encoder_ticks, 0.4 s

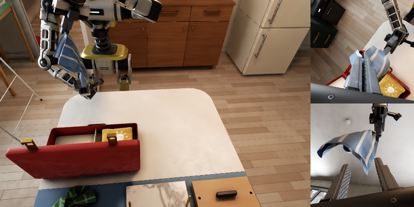R joints 28 13 -76 74 -126 -93 43, 415 -24 270, 45 5 89, -87 -21 45, 44. L joints 107 18 -70 76 115 -93 -86, 452 -17 497, -2 -48 -88, -47 78 -42, 3. Torso joints 474. Base. Camera 1200 312 841, -73 2 -68, 0 100 3
2368,2194,1181,2893,618,994,2540,44,3269,2257,1254,2907,3352,994,1074,3,474,0,0,2048

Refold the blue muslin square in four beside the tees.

2405,2158,1189,2813,587,939,2570,44,3265,2280,1276,2930,3351,1020,1084,4,474,0,0,2048
